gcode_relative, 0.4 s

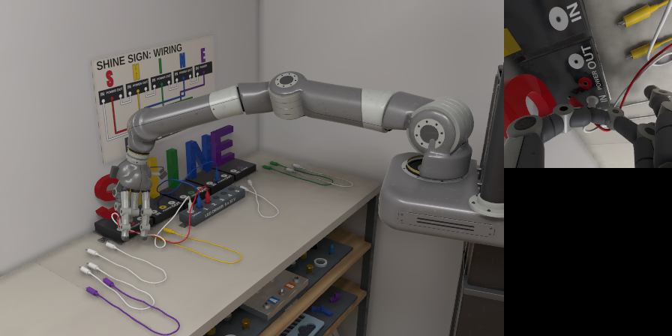R 874 80 64, 25 18 -95, -78 62 -9, 0, tips 0 -7 154, 30 93 177, 0 10 158, -30 106 171. Base. Camera 57 1248 804, 31 -86 -40, -94 -34 -1

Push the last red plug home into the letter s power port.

G91 G1 X-0.9 Y-9.8 Z5.2 A14.2 B-4.1 C-6.2 S0.0
M100 (thumb) 0.0 -5.0 4.5
M100 (index) 0.0 2.5 -1.3
M100 (middle) 0.0 7.1 7.1
M100 (ring) 0.0 -4.4 2.3
